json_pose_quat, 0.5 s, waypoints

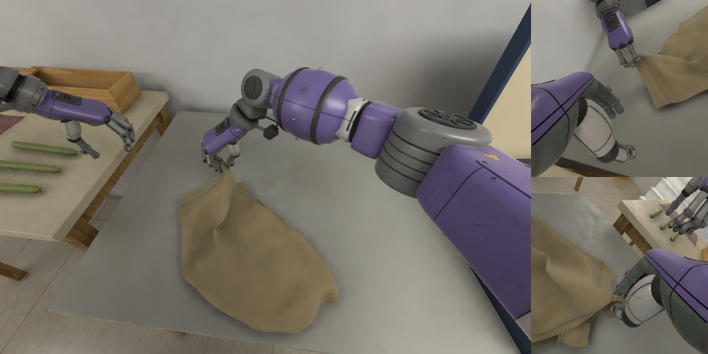R 555 105 102, 6 1 -100, -20 98 0, 1, tips 16 42 122, 21 58 124, 4 58 124, -13 56 122. L 536 345 182, 0 0 -100, -43 90 0, 50, tips 15 -14 124, 21 -79 125, 4 -79 125, -13 -79 122. Base. Head 0 50. Camera 173 0 517, 64 0 -77, 0 -100 0
{"right": {"position": [0.555, 0.105, 0.102], "rotation": [0.031, -0.099, 0.995, 0.004], "gripper": 0.001, "thumb": [0.016, 0.042, 0.122], "index": [0.021, 0.058, 0.124], "middle": [0.004, 0.058, 0.124], "ring": [-0.013, 0.056, 0.122]}, "left": {"position": [0.536, 0.345, 0.182], "rotation": [0.000, -0.220, 0.975, 0.000], "gripper": 0.050, "thumb": [0.015, -0.014, 0.124], "index": [0.021, -0.079, 0.125], "middle": [0.004, -0.079, 0.125], "ring": [-0.013, -0.079, 0.122]}, "base": [0.000, 0.000, 0.000], "head": [0.000, 0.872]}

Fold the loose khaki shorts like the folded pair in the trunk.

{"right": {"position": [0.555, 0.085, 0.076], "rotation": [0.025, -0.109, 0.994, 0.001], "gripper": 0.000, "thumb": [0.016, 0.047, 0.119], "index": [0.020, 0.053, 0.123], "middle": [0.004, 0.057, 0.123], "ring": [-0.013, 0.057, 0.122]}, "left": {"thumb": [0.015, -0.015, 0.124], "index": [0.021, -0.078, 0.125]}, "head": [0.001, 0.871]}
